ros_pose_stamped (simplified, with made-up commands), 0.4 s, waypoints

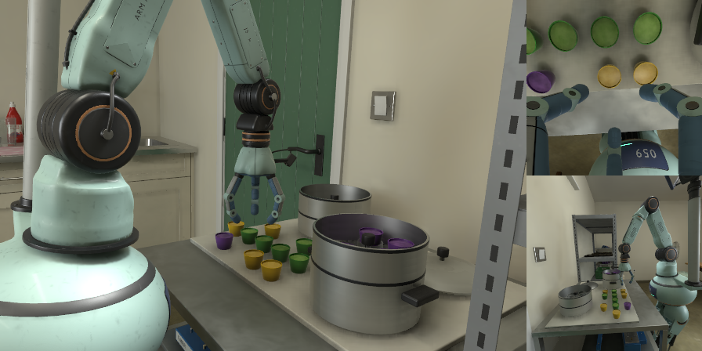R 322 62 139, 0 -1 -100, -53 -84 1, 66, tips 0 -41 147, 36 21 147, -36 21 147. Base. Camera -121 -662 394, 53 83 -19, 85 -53 3
pose: {position: {x: 0.3217, y: 0.0625, z: 0.1389}, orientation: {x: 0.960, y: -0.278, z: 0.000, w: 0.005}}
gripper: {position: 0.0665}
thumb: {thumb_x: 0.0000, thumb_y: -0.0414, thumb_z: 0.1470}
index: {index_x: 0.0356, index_y: 0.0205, index_z: 0.1468}
middle: {middle_x: -0.0355, middle_y: 0.0210, middle_z: 0.1469}
base: {forward: 0.0000, left: 0.0000, turn_left: 0.000}

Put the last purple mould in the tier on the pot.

pose: {position: {x: 0.3082, y: 0.2078, z: 0.0699}, orientation: {x: 0.953, y: -0.303, z: -0.001, w: 0.000}}
thumb: {thumb_x: 0.0000, thumb_y: -0.0419, thumb_z: 0.1470}
index: {index_x: 0.0353, index_y: 0.0203, index_z: 0.1468}
middle: {middle_x: -0.0352, middle_y: 0.0209, middle_z: 0.1469}
base: {forward: -0.0001, left: 0.0001, turn_left: 0.000}
